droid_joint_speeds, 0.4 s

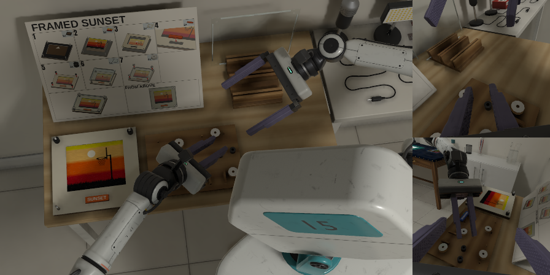R joints 53 76 -68 109 140 -45 102, 437 -168 978, 20 88 -44, 98 -22 0, 128. L joints 55 34 -82 105 -103 31 -22, 421 -87 875, 13 -82 -55, -99 -15 0, 31. Torso joints 376. Base. Camera 41 234 2131, 31 -23 -92, -61 -80 0

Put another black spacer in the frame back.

[0.00, 0.00, 0.00, 0.00, 0.00, 0.00, 0.00, 0.00, 0.00, -0.04, -0.01, 0.00, 0.00, 0.01, -0.02, 0.76, 0.000, 0.000, 0.000, 0.000]
